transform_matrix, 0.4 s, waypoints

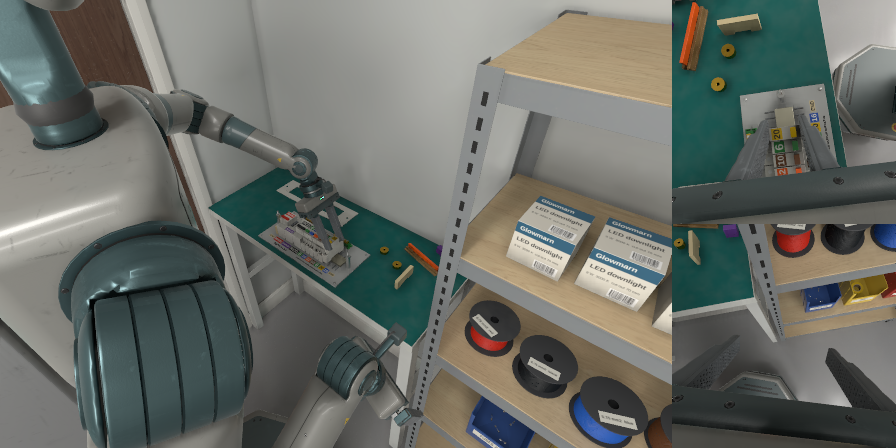R 372 -161 133, 46 12 -88, 3 -99 -12, 128. L 494 317 80, 13 -36 -93, -94 -33 0, 43. Base. Camera 122 -442 883, 34 67 -66, 87 -49 -5
right matrix: 0.886 0.029 0.463 0.372 -0.028 -0.993 0.117 -0.161 0.463 -0.117 -0.879 0.133; gripper: 0.128
left matrix: 0.307 -0.943 0.126 0.494 -0.873 -0.332 -0.358 0.317 0.380 0.000 -0.925 0.080; gripper: 0.043
base: 0.000 0.000 0.000

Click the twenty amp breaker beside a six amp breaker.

right matrix: 0.885 0.029 0.464 0.372 -0.029 -0.993 0.118 -0.161 0.464 -0.118 -0.878 0.133
left matrix: 0.307 -0.943 0.127 0.494 -0.873 -0.332 -0.356 0.316 0.378 -0.002 -0.926 0.061; gripper: 0.031
